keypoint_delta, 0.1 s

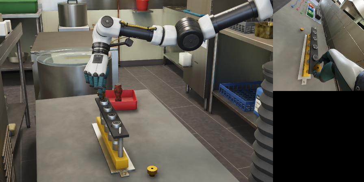R -123 400 1089, 0 100 0, -14 0 -99, 13, tips 15 26 124, 15 63 126, 6 45 63, -10 43 56, -22 42 51. Base. Camera 538, 0 34 94, 100 0 0

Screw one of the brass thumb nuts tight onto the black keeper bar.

R500501499501500488498501516t501514496i503485495m500500500r500500500l500500500 B500500500
